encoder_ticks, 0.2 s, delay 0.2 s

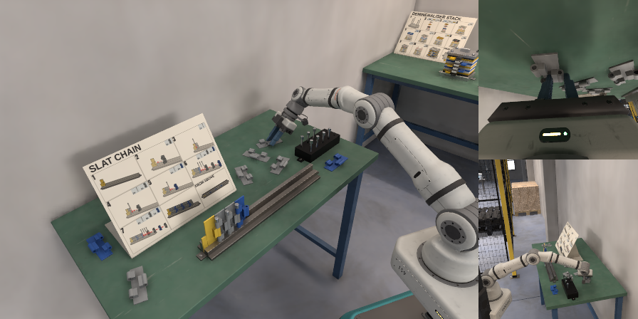R joints 79 59 51 42 70 81, 337 -700 21, 63 4 -77, -8 100 -1, 22. Torso joints 382. Base. Camera 766 409 782, -20 -79 -58, -96 29 -6
2949,2719,2630,2527,2848,2972,22,382,0,0,2048

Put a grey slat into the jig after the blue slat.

2943,2674,2629,2503,2872,2979,0,382,0,0,2048
